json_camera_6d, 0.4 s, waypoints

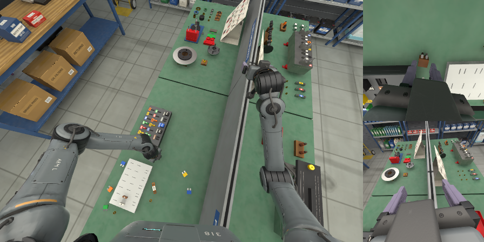R 343 -252 593, 23 -61 76, 97 17 -17, 94. L -171 243 894, 0 37 93, -51 80 -31, 36. Base. Camera 973, 0 -36 -93
{"right": {"position": [0.343, -0.252, 0.593], "rotation": [0.026, -0.778, -0.628, 0.972, 0.167, -0.166], "gripper": 0.094}, "left": {"position": [-0.171, 0.243, 0.894], "rotation": [0.861, 0.472, -0.188, -0.508, 0.802, -0.314], "gripper": 0.036}, "base": [0.000, 0.000, 0.000]}

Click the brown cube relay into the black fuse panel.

{"right": {"position": [0.343, -0.252, 0.593], "rotation": [0.026, -0.778, -0.628, 0.972, 0.167, -0.166], "gripper": 0.094}, "left": {"position": [-0.170, 0.255, 0.924], "rotation": [0.861, 0.472, -0.188, -0.508, 0.802, -0.313], "gripper": 0.036}, "base": [0.000, 0.000, 0.000]}
